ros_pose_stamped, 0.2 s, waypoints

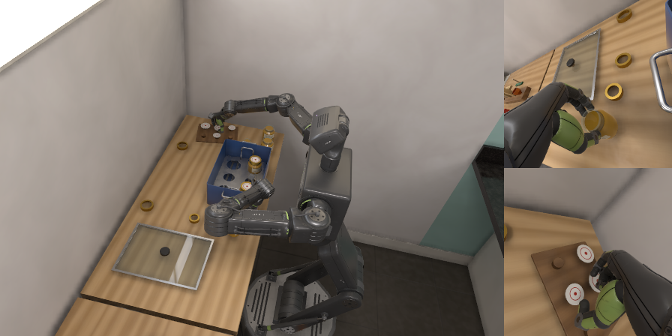R 590 -568 63, 0 1 -100, 70 -71 -1, 27, tips 16 18 107, 16 76 107, 6 44 74, -10 40 66, -21 39 60. L 337 62 91, 0 0 -100, -87 -49 0, 33, tips 16 -23 124, 23 -71 125, 6 -69 125, -10 -43 56, -22 -42 51. Base. Camera 166 1069 1348, 9 -73 -68, -98 -20 9
right_pose: {position: {x: 0.5899, y: -0.5684, z: 0.0633}, orientation: {x: -0.925, y: -0.380, z: 0.000, w: 0.005}}
right_gripper: {position: 0.0271}
right_thumb: {thumb_x: 0.0158, thumb_y: 0.0176, thumb_z: 0.1066}
right_index: {index_x: 0.0163, index_y: 0.0756, index_z: 0.1074}
right_middle: {middle_x: 0.0062, middle_y: 0.0438, middle_z: 0.0740}
right_ring: {ring_x: -0.0098, ring_y: 0.0401, ring_z: 0.0659}
right_little: {little_x: -0.0214, little_y: 0.0393, little_z: 0.0596}
left_pose: {position: {x: 0.3365, y: 0.0624, z: 0.0908}, orientation: {x: -0.863, y: 0.505, z: 0.001, w: 0.001}}
left_gripper: {position: 0.0327}
left_thumb: {thumb_x: 0.0156, thumb_y: -0.0226, thumb_z: 0.1241}
left_index: {index_x: 0.0235, index_y: -0.0712, index_z: 0.1252}
left_middle: {middle_x: 0.0057, middle_y: -0.0693, middle_z: 0.1251}
left_ring: {ring_x: -0.0099, ring_y: -0.0430, ring_z: 0.0561}
left_little: {little_x: -0.0220, little_y: -0.0415, little_z: 0.0506}
base: {forward: 0.0000, left: 0.0000, turn_left: 0.000}

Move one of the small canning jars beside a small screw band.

right_pose: {position: {x: 0.5904, y: -0.5688, z: 0.0540}, orientation: {x: -0.927, y: -0.374, z: -0.001, w: 0.001}}
right_gripper: {position: 0.0274}
right_thumb: {thumb_x: 0.0157, thumb_y: 0.0175, thumb_z: 0.1065}
right_index: {index_x: 0.0162, index_y: 0.0750, index_z: 0.1073}
right_middle: {middle_x: 0.0062, middle_y: 0.0438, middle_z: 0.0741}
right_ring: {ring_x: -0.0097, ring_y: 0.0401, ring_z: 0.0658}
right_little: {little_x: -0.0207, little_y: 0.0391, little_z: 0.0594}
left_pose: {position: {x: 0.3359, y: 0.0620, z: 0.0743}, orientation: {x: -0.863, y: 0.505, z: 0.001, w: 0.000}}
left_gripper: {position: 0.0180}
left_thumb: {thumb_x: 0.0166, thumb_y: -0.0506, thumb_z: 0.1161}
left_index: {index_x: 0.0222, index_y: -0.0553, index_z: 0.1210}
left_middle: {middle_x: 0.0062, middle_y: -0.0565, middle_z: 0.1206}
left_ring: {ring_x: -0.0100, ring_y: -0.0428, ring_z: 0.0560}
left_little: {little_x: -0.0217, little_y: -0.0416, little_z: 0.0504}
